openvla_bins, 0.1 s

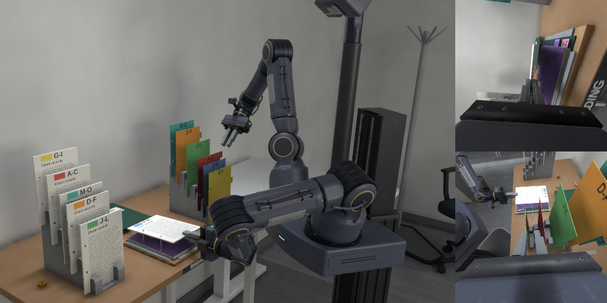R -4 -33 1769, -42 82 -39, -83 -17 54, 14. L -135 278 1490, -83 -13 55, 1 97 24, 3. Base. Camera 746, 4 -96 -27

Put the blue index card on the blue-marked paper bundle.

127 135 130 129 129 129 33 128 132 129 128 128 128 0 128 128 128
